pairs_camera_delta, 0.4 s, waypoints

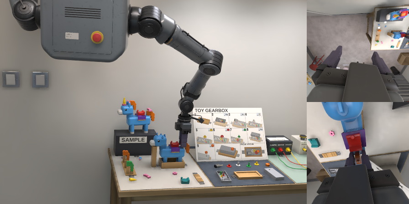R 153 217 2065, -6 97 24, -22 -25 94, 24. L -370 -261 1915, -6 97 25, 100 6 -1, 94. Base. Camera 838, 6 -97 -25

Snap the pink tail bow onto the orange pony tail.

R: position x=+0 y=-11 z=-3 rotation rx=+0.4 ry=+0.0 rz=+0.2 grip=-1 | L: position x=+0 y=-1 z=+0 | base forward=+0 left=+0 turn_left=+0.0
